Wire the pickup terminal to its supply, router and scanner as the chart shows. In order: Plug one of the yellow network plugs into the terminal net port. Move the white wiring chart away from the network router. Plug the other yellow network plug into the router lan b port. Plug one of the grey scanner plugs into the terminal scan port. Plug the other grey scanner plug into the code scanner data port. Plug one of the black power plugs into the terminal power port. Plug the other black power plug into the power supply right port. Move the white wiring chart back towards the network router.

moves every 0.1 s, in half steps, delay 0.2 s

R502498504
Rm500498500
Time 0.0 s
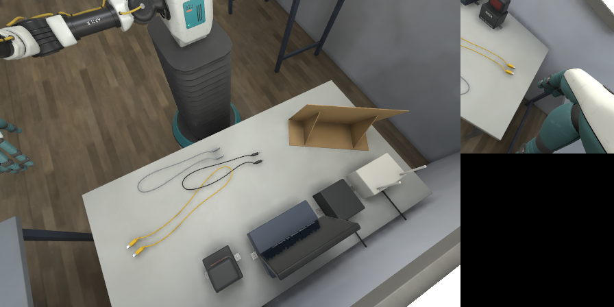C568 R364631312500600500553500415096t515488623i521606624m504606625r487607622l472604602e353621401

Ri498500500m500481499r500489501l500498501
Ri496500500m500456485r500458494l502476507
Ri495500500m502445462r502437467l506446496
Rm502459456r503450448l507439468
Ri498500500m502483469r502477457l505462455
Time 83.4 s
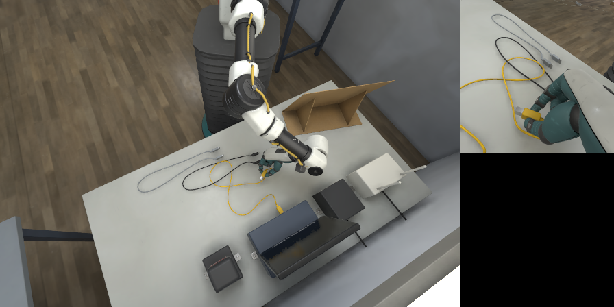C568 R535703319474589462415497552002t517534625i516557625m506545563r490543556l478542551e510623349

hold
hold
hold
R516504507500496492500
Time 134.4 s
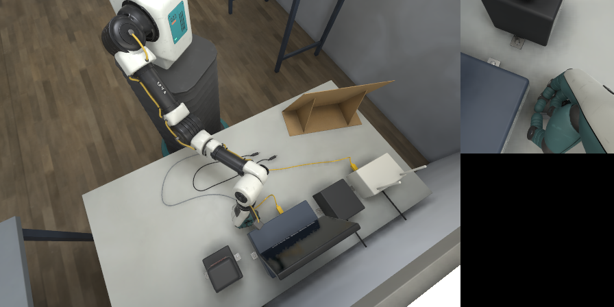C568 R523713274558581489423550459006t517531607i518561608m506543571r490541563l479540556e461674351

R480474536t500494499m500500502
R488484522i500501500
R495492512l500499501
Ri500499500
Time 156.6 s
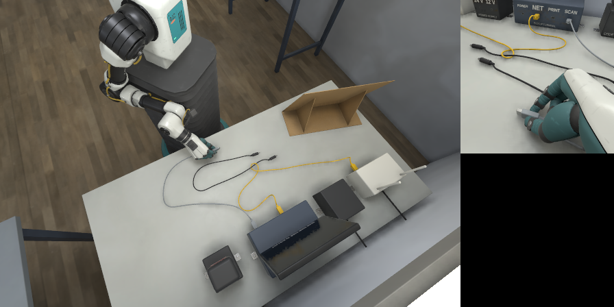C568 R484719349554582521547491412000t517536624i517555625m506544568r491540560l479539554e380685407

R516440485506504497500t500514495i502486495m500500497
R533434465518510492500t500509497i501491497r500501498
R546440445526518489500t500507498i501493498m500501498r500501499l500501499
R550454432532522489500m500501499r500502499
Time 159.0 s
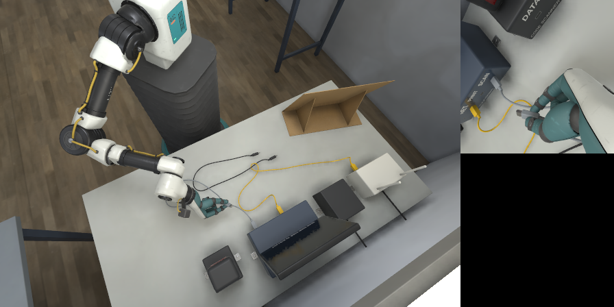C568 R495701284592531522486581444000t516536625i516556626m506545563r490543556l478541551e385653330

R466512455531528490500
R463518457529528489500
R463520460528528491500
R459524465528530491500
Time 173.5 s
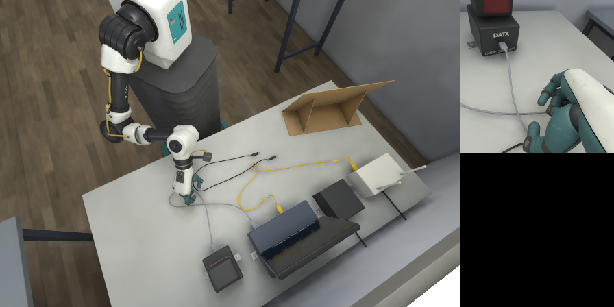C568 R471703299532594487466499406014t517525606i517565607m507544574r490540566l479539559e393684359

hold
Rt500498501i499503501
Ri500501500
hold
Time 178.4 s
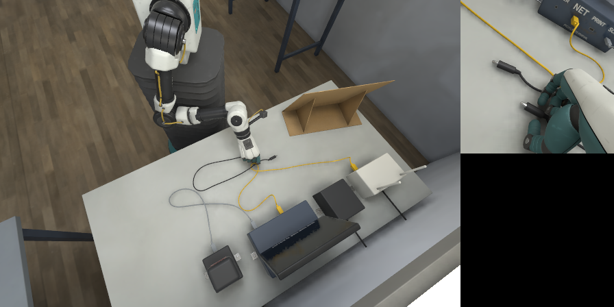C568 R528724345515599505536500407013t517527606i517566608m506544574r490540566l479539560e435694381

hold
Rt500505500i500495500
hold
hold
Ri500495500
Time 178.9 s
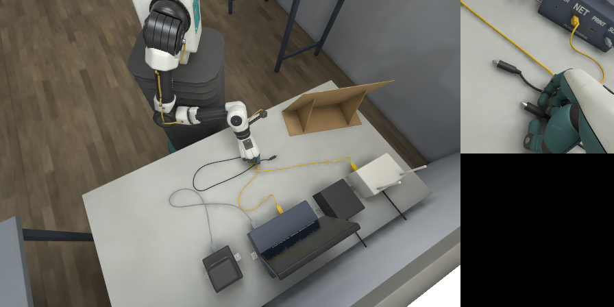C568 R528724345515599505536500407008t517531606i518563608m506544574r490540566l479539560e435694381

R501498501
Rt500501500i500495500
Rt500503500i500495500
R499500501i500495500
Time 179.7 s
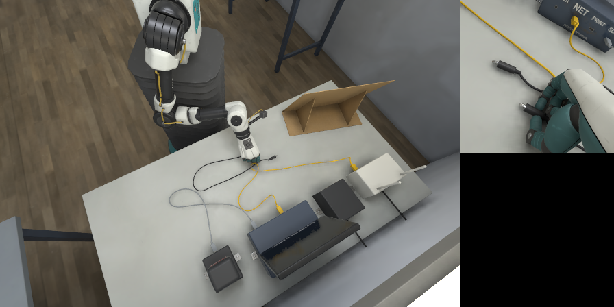C568 R528724345515599505536500407002t517533606i519557607m507544574r490540566l479539559e434694381

R501498501t501506498i501494498m500500497r500500497
Rm500500497r500500497l501501497
Rm500500497r500500497
Ri501494497m500500497r500500497l500500498
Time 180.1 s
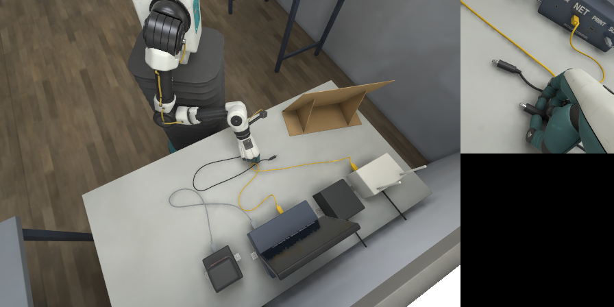C568 R528724345515599505536500407001t518534606i519556608m507544570r491540562l479539556e435694381

Rm500500497r500500497l500500498
R501496501t501509496i501492496m500500497l500500498
R501492501t502518490i503484489r499501499l500501499
R500486503t504526482i506477481l500501499
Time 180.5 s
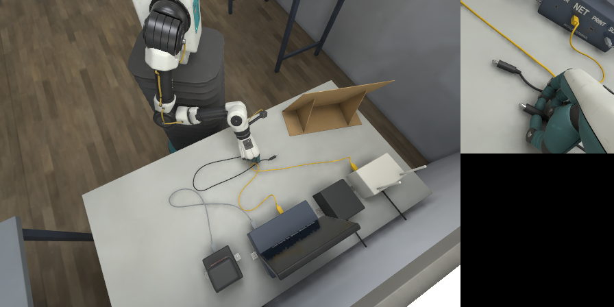C568 R528724345515599505536500407001t518534606i519556608m507544567r491540559l479540553e435694381

R500472503t504527480i506476479m500501498r499501499
R500460503t504527480i506475479r500501499l500501499
R501456501t504527481r500501498l500501499
R501466501t504526481m500500499r500501499
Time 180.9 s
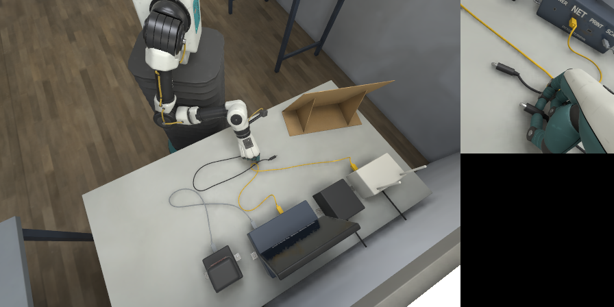C568 R528721345515599505536500407000t517536605i519556607m507545564r490541558l478541552e435694380

R501480501r500501499l500500499
hold
hold
hold
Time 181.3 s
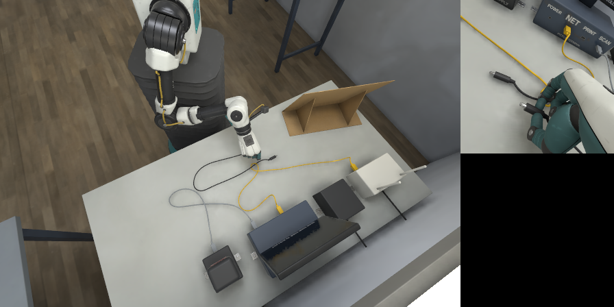C568 R528716345515599505536500407000t517537605i519556608m507545563r490542556l478542551e436694378

R500480489497504500500
R498460473497510500500
R495440449493516502500
R492436430492522503500
R488442416490528507500
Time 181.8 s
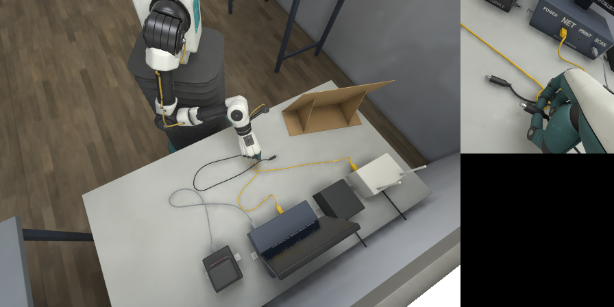C568 R528711342515599504532499405000t517537605i519556608m507545563r490542556l478542551e438692370

R485452407490532510500
R482466402492534512500
R479476399492536512500
R478484400492536512500
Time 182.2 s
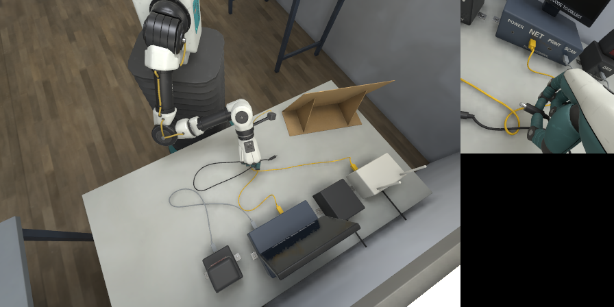C568 R525702325510599496515494401000t517537605i519556608m507545563r490542556l478542551e441680348

R477486405492534509500
R479488420493528507500
R482490440495520506500
R490494466497512503500
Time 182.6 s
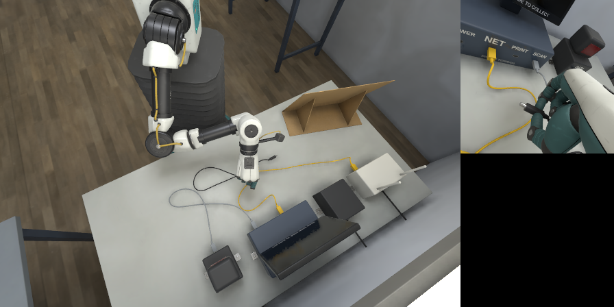C568 R521699308503599490495490401000t517537605i519556608m507545563r490542556l478542551e442670336

hold
hold
hold
B503502500
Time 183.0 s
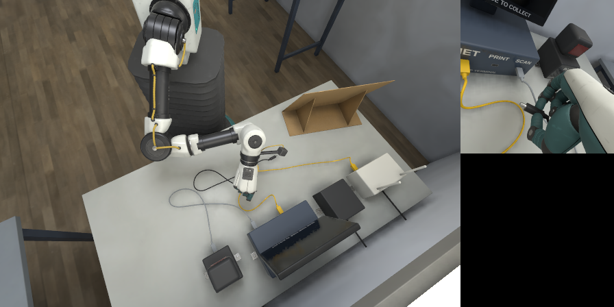C568 R519698299500599488486488402000t517537605i519556608m507545563r490542556l478542551e442663331

B512508500
B524517500
B535525500
B541530500
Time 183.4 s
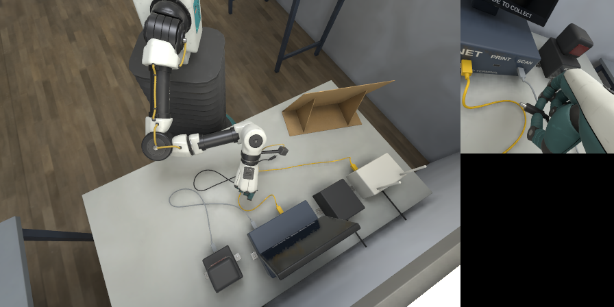C568 R520698301500599488486488402000t517537605i519556608m507545563r490542556l478542551e444663332

B542530500
B538527499
B528520499
B516512500
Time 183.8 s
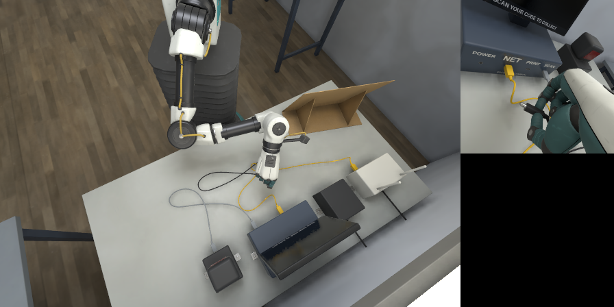C568 R542698313499599488486488402000t517537605i519556608m507545563r490542556l478542551e465663344

hold
hold
B500500500
B502501500
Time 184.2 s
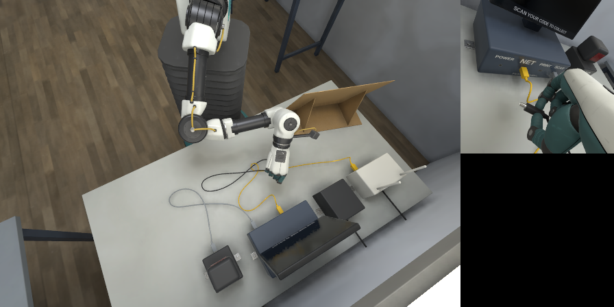C568 R546699314499599488486488402000t517537605i519556608m507545563r490542556l478542551e468662345

B504503500
B505504500
B506504500
Rt505526482i507474478r500501499 B506504500
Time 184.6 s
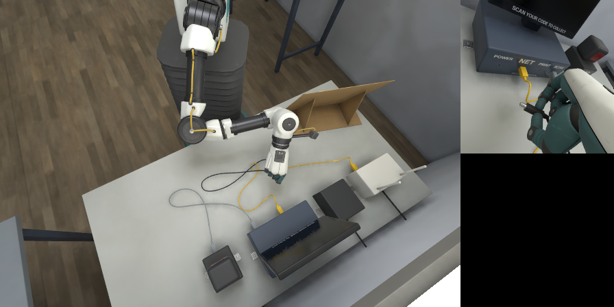C568 R547698316500599488486488402000t517537605i519556608m507545563r490542556l478542551e470663347

B506504500
B507505500
R500496503 B508505500
B508506500
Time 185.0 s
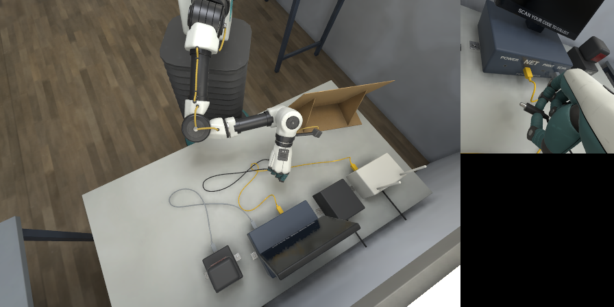C568 R550698317500599488486488402000t517537605i519556608m507545563r490543556l478542551e473663348

B508506500
B509507500
B509507499
B509507499
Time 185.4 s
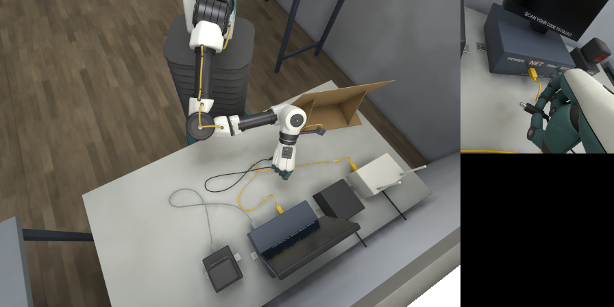C568 R553698319500599488486488402000t517537605i519556608m507545563r490543556l478542551e476663350

B509506500
B509506500
B509506500
B509506500
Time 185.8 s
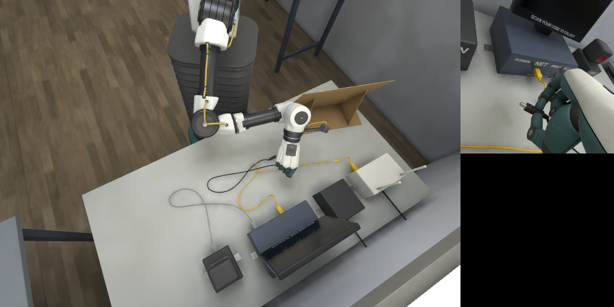C568 R557698321500599488486488402000t517537605i519556608m507545563r490543556l478542551e480663352

B509506500
B508506500
B507506500
B507505500
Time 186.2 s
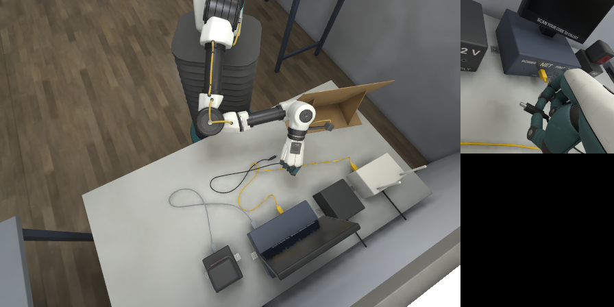C568 R561698323499599488486488402000t517537605i519556608m507545563r490543556l478542551e484663355

B507505500
B506504500
B505504500
B504503500
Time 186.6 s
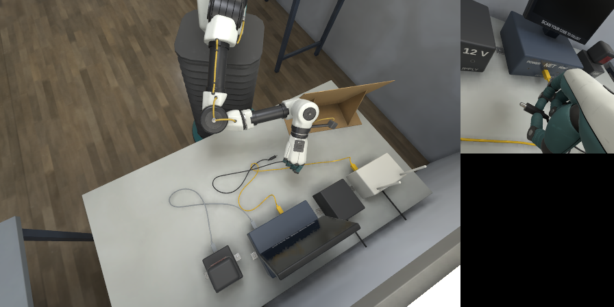C568 R564698325499599488486488402000t517537605i519556608m507545563r490543556l478542551e487663356

B504503500
hold
B502501500
hold
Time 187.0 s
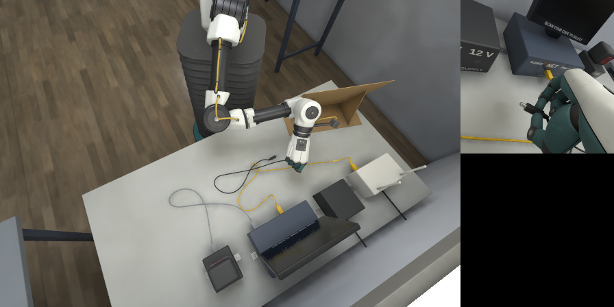C568 R566698326499599488486488402000t517537605i519556608m507545563r490543556l478542551e489663357

hold
B500501500
B501501500
B503502500
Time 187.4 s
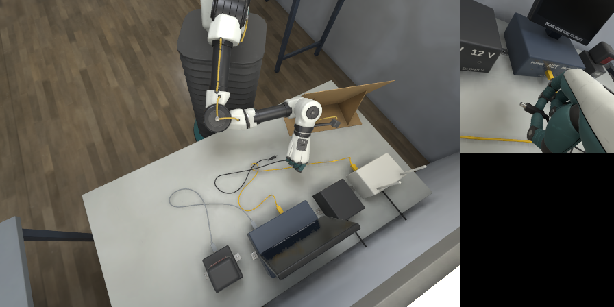C568 R566698326499599488486488402000t517537605i519556608m507545563r490543556l478542551e489663358

B504502500
B504503500
B504503500
B504503500
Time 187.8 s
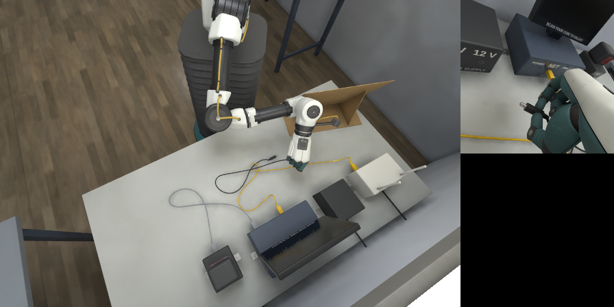C568 R568698327499599488486488402000t517537605i519556608m507545563r490543556l478542551e491663358

B504503500
B504503500
B504503500
B503502500
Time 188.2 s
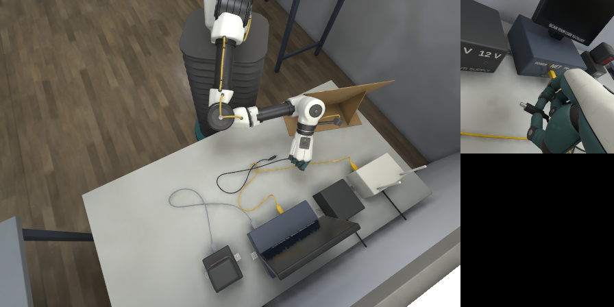C568 R569698328500599488486488402000t517537605i519556608m507545563r490543556l478542551e493663359

B503502500
hold
B502501500
hold
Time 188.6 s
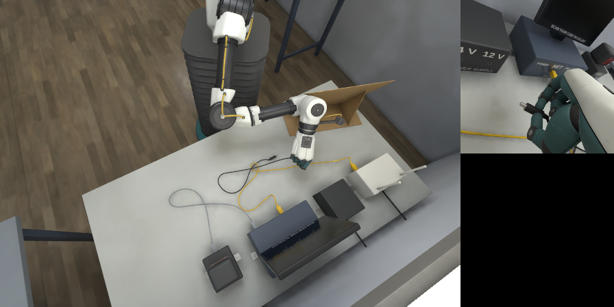C568 R571698329499599488486488402000t517537605i519556608m507545563r490543556l478542551e494663360

hold
hold
hold
R497500492500508497500
R492502482500520494500
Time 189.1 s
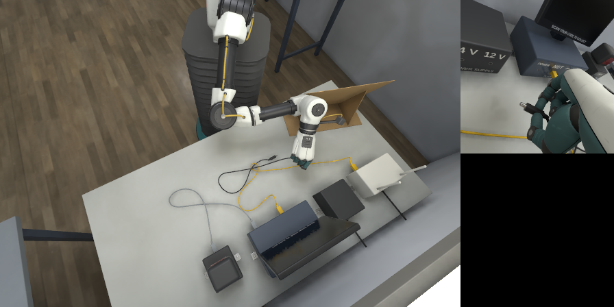C568 R571698329499599488486488402000t517537605i519556608m507545563r490543556l478542551e494663360

R488504469501532493500
R485504464501538490500
R482504461501540487500
R476506461501542487500
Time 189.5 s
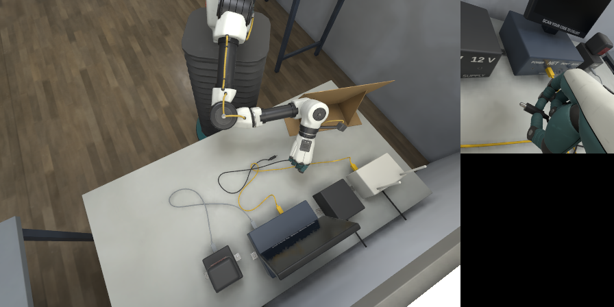C568 R569700323502599489468490406000t517537605i519556608m507545563r490543556l478542551e495661359

R473506464500544489500
R472508468500544489500
R469512474500542489500
R464520480501542490500
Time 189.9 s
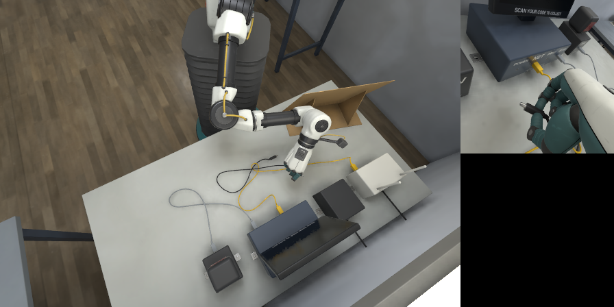C568 R565701316507599488443494418000t517537605i519556608m507545563r490543556l478542551e496656355

R457534490501544493500
R452544499503544494500
R455546507501538496500
R462540511501528499500t504525483i507474477
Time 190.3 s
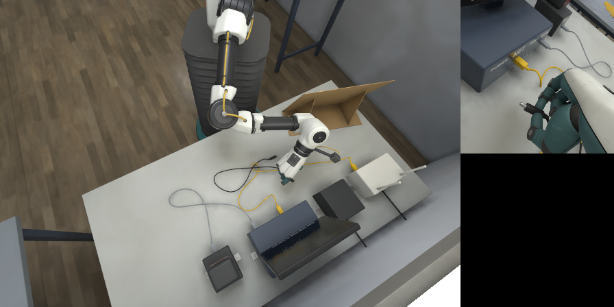C568 R557708313509599486422498438000t517537605i519556608m507545563r490543556l478542551e494654354

R472532512503520500500
R479524511503514500500
R489512506501508499500
R496504504500504500500
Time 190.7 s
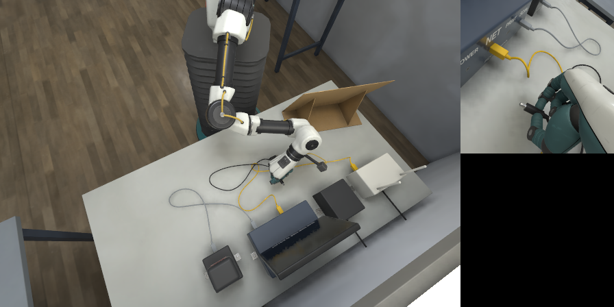C568 R551715315507599486413500450000t517537605i519556608m507545563r490543556l478542551e493656356

hold
R500496503
hold
R505496491
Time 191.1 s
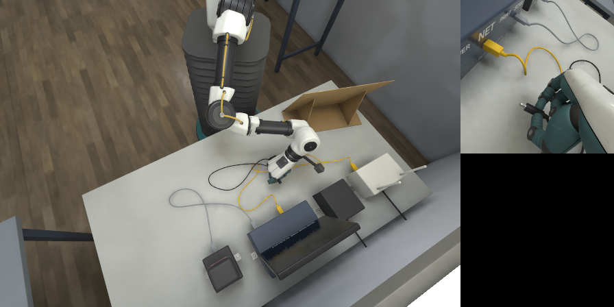C568 R551716315507599486412500452000t517537605i519556608m507545563r490543556l478542551e493657356

R514494470499500499500
R524494451497502497500
R530494438494502497500
R532494442496502499500
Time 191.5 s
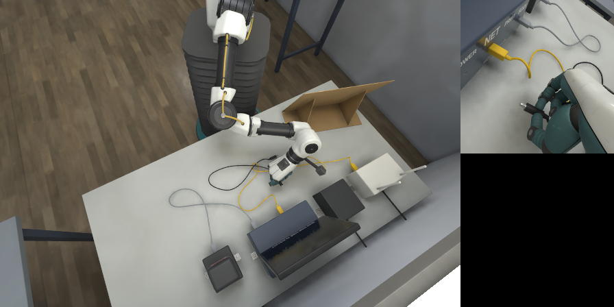C568 R553715310508599486412500452000t517537605i519556608m507545563r490543556l478542551e496660358

R525494452
R520496464
R513496474
R508496486
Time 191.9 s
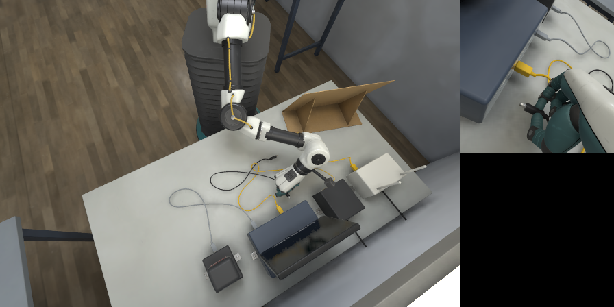C568 R558715300508598484412500453000t517537605i519556608m507545563r490543556l478542551e506666361

R504496496
hold
hold
hold
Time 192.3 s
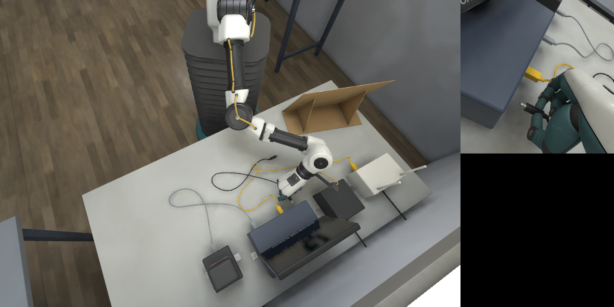C568 R559715298508598484412500453000t517537605i519556608m507545563r490543555l478542551e510667362

R499496501
hold
R500496497
R504494490499500499500
R507494487
R507496487
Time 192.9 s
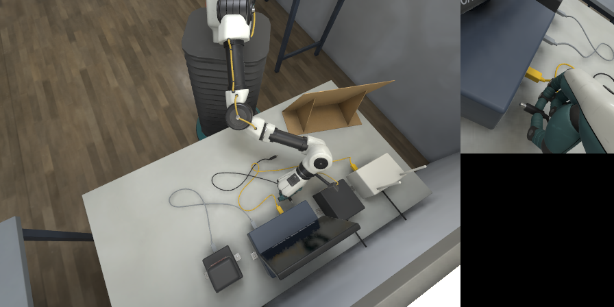C568 R560715297509598484412500453000t517537605i519556608m507545563r490543555l478542551e510667362

R507496490
R504496493
R503496494
R501496496
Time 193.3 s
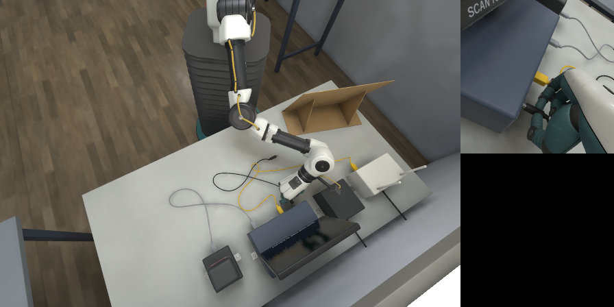C568 R561715294509598483412500453000t517537605i519556608m507545563r490543555l478542551e514667363

hold
hold
hold
R507494496
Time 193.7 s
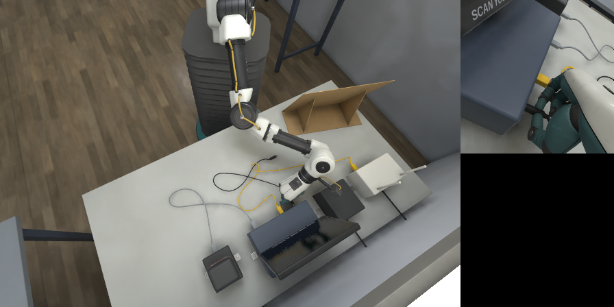C568 R561715294509598483412500453000t517537605i519556608m507545563r490543555l478542551e514667363

R510494493
R512494490
R514494488
hold
hold
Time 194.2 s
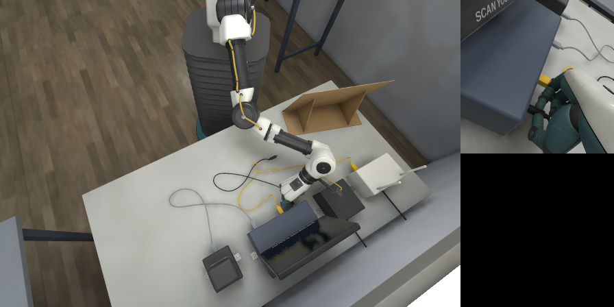C568 R561715293508598484411500454000t516537605i519556608m507545563r490543555l478542551e517667364

Rt507525481i507473479
hold
hold
R512492492
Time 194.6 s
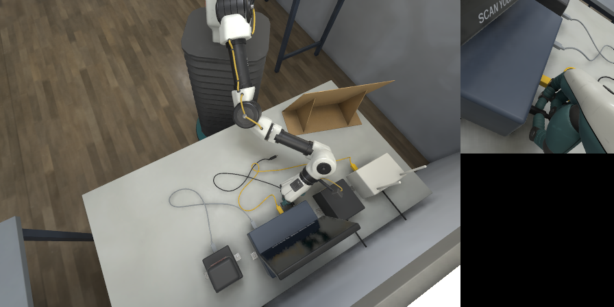C568 R562715293508598484411500454000t515538605i518557608m507545563r490543555l478542551e518667364

R515490490
R517490488
hold
R514494491
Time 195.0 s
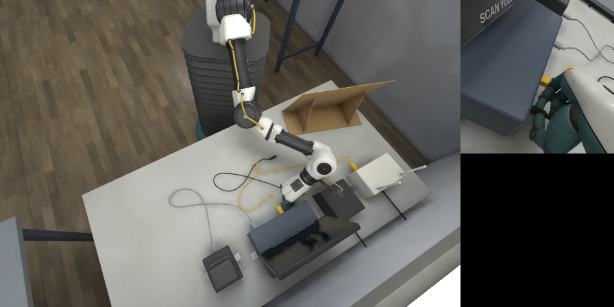C568 R562715292508598484411500454000t514538605i518557608m507545563r490543555l478542551e519667364

hold
hold
R507492501
R504492507
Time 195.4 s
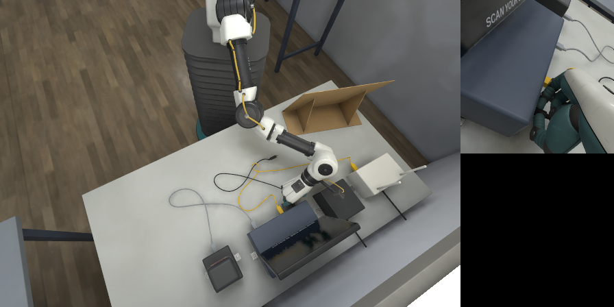C568 R563715292508598483411500454000t515538605i518557608m507545563r490543555l478542551e520667364

R502492510
R502492510
R502492510
hold
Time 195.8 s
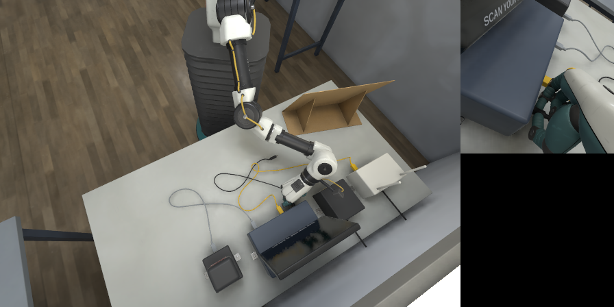C568 R563715292509598483411500454000t516538605i518557608m507545563r490543555l478542551e518667364

hold
hold
R503492506
R503494503t503520486i505478485
Rt501507496i502491496
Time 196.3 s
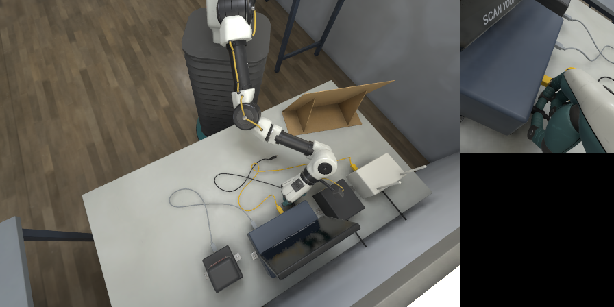C568 R563715293509598483412500453000t517538605i518557608m507545563r490543555l478542551e517667364

Rt500499500i500501500
Rt500497500i499503500
Rt500495501i499504499
R502496504t501489501i499508498m500499505r500498504l501499504
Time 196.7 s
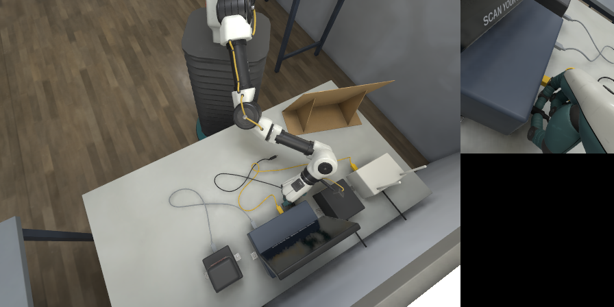C568 R563715293509598483412500453001t517536606i519559609m507545563r490543555l478542551e517667364

Rt500492501i499508498m500498507l500499503
Rt500496500i499505499m500498508r500498507l501498506
R497492503i500501500m500500506r500500504l500500503
R493474513i500499501m500501504r500500502l500500503
